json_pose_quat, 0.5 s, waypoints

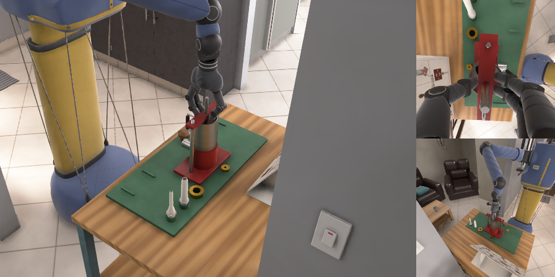R 858 -202 1116, 0 1 -100, -100 0 0, 31, tips 0 -27 176, 15 26 178, -15 27 178. Base. Camera 1561 -1261 2030, -42 65 -63, 82 58 5
{"arm": {"position": [0.858, -0.202, 1.116], "rotation": [0.005, -0.708, 0.706, 0.005], "gripper": 0.031, "thumb": [0.000, -0.027, 0.176], "index": [0.015, 0.026, 0.178], "middle": [-0.015, 0.027, 0.178]}, "base": [0.000, 0.000, 0.000]}

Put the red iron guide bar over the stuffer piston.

{"arm": {"gripper": 0.047, "thumb": [0.000, -0.035, 0.176], "index": [0.015, 0.034, 0.178], "middle": [-0.015, 0.035, 0.178]}}
